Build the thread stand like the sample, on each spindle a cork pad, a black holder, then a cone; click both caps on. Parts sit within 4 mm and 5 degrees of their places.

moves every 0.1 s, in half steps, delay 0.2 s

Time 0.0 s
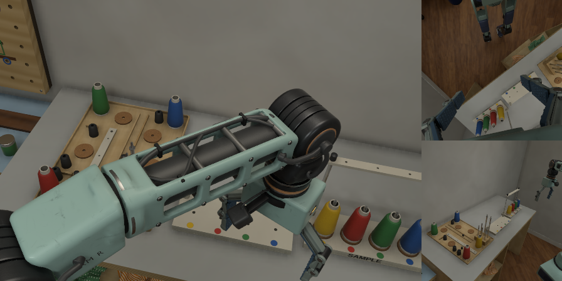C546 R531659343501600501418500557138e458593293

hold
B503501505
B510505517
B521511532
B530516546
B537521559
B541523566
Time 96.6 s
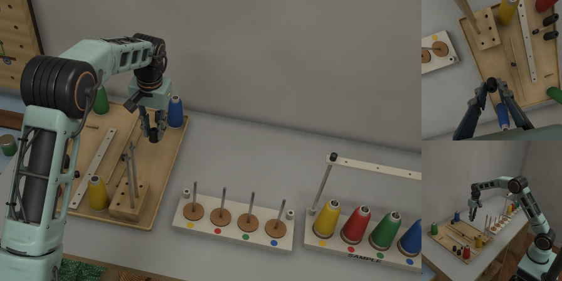C546 R472718466501600507403500523027e446615384

R589472449
R591472447
R589474449
R591472449
R589472449
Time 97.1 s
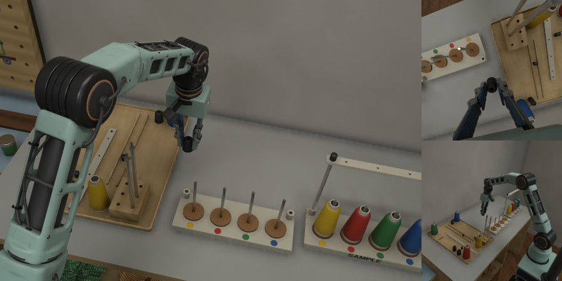C546 R497711452502600507403500523027e455610375

R589474449498498500500
R589474449
R588474451500500500500
R589472449
R589474449
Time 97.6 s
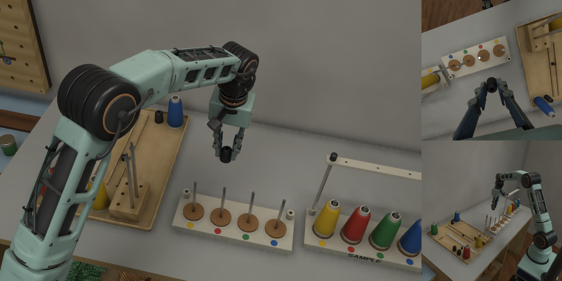C546 R522703438501600506403500522027e465609370

R589476449
R588478451
R584484453
R574504458e538524499
R561522465e534524501
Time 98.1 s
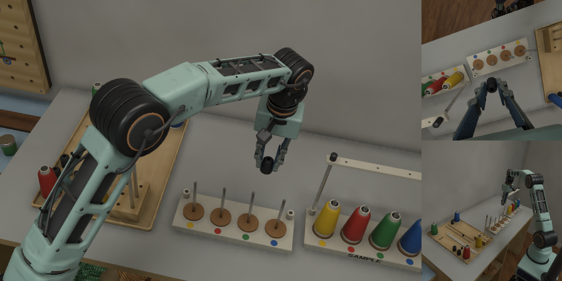C546 R546696424501600506403500523027e476612366

R540530477e524518502
R517530491
R504518498
hold
hold
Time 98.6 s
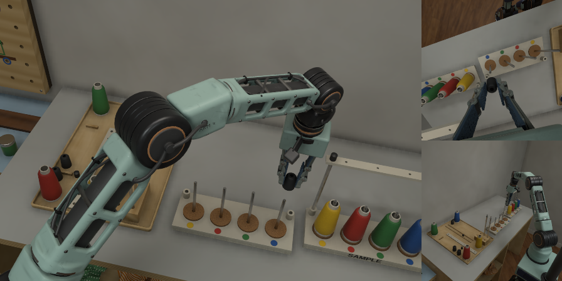C546 R558702418502600506403500523027e484618366

hold
R495506490
R492512477
R494520477
R497528486500498500500
R497530494
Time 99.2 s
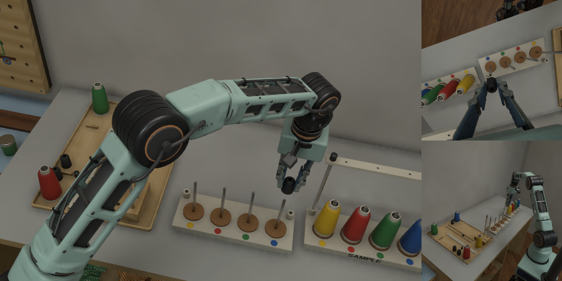C546 R557704415502600506403500523027e483616365

R498524498
R500516500
R500512500
R500506500
hold
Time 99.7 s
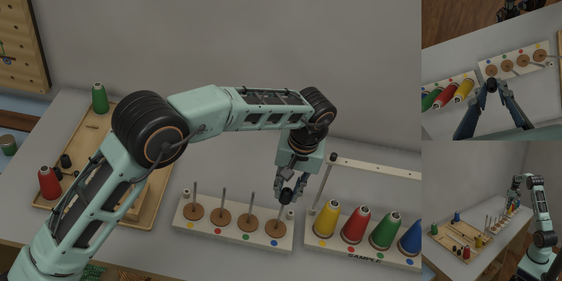C546 R556710413502600506402500522027e483617364

hold
R500520500
R500542500
R500558502
R500562502
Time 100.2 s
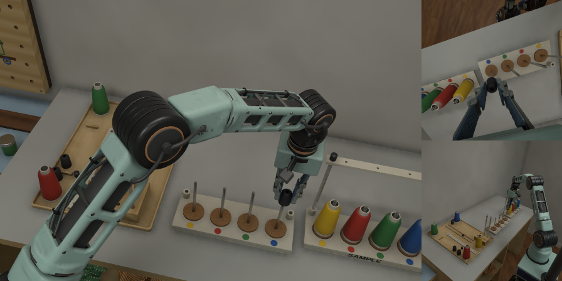C546 R556713413502600506402500522027e484617365

R500572500
R500580498
R500572500
R500558500
R500540500
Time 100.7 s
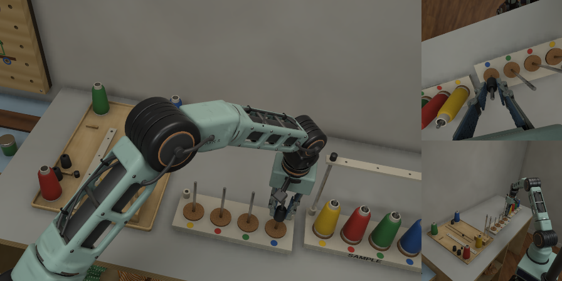C546 R556731413502600506402500522027e488623368

R498528498502500500513
R500514500
R500504500500500500500
hold
R500498500
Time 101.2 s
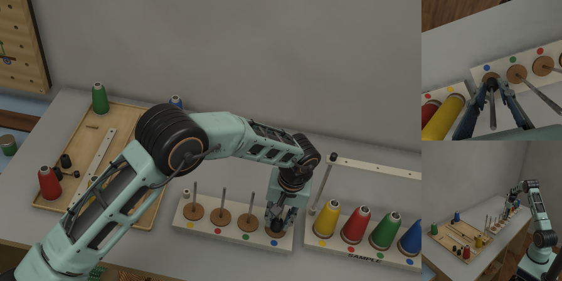C546 R556742413502600507402500522037e491627370

hold
hold
hold
R500478500
R500454500
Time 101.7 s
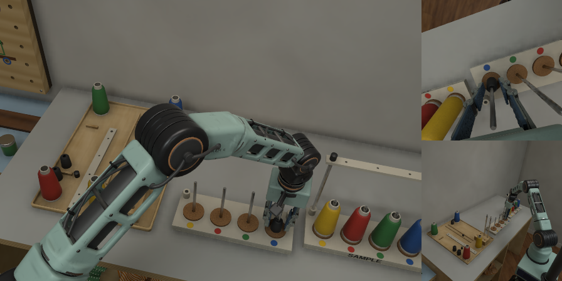C546 R556741413502600507402500522040e491627370

R498426500
R496408502
R492398505
R485398511
R474402518
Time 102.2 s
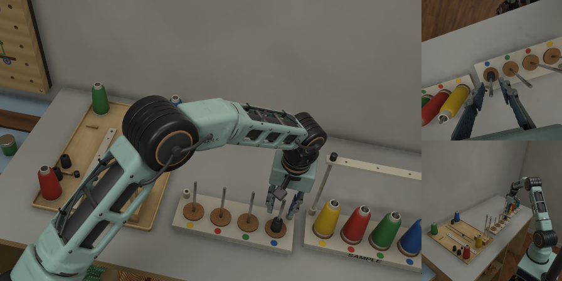C546 R556724414502600507402500522040e486621367

R460408527
R440430539498500502500
R428454550
R417482555498500500500
R411504557498500500500
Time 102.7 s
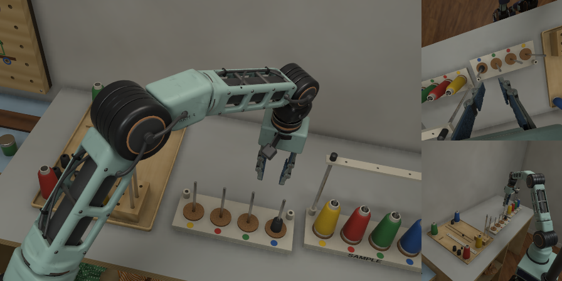C546 R544700421502600506402500522040e477612364

R409518553
R407522550498500502500
R408520546
R404522544
R404522538
